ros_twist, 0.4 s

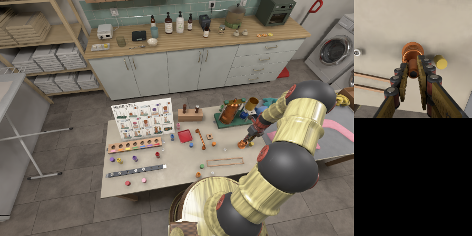R 472 -329 916, -1 1 -100, 31 -95 -1, 16. Base. Camera 48 184 1895, 53 -2 -84, -3 -100 0

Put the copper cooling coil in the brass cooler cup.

twist: {linear: {x: 0.074, y: -0.021, z: 0.147}, angular: {x: 0.00, y: -0.01, z: 0.00}}
gripper: {position: 0.000}
cmd_vel: {linear: {x: 0.000, y: 0.000}, angular: {z: 0.000}}
